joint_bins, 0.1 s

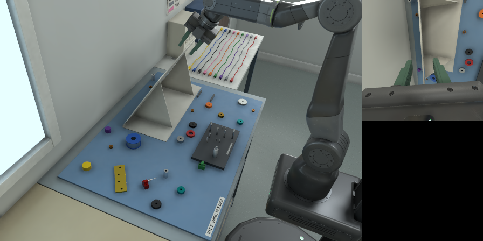R joints 12 21 72 9 58 72, 613 -150 1160, 49 4 -87, -87 -5 -49, 40. Torso joints 440. Base. Camera 253 843 1688, 26 -72 -64, -92 -39 7

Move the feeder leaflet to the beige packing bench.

129 129 130 128 125 129 94 128 128 128 128
